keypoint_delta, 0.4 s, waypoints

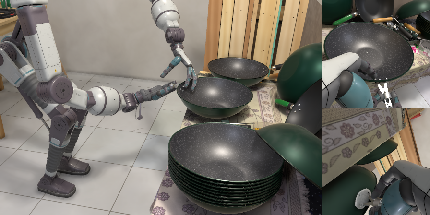R 66 714 1602, 69 -55 -47, 59 5 81, 17, tips 21 39 153, 29 75 154, 6 77 154. L 86 688 1631, -42 75 -50, -89 -24 38, 119, tips 20 13 152, 31 -118 155, 5 -151 151. Base. Camera 1347, 1 46 89, 100 -2 0

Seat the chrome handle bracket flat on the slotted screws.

R499499495513500517494499494t500515496i500493498m501492496 L499501500500499501500500500t500500500i496498499m500500499 B500500500
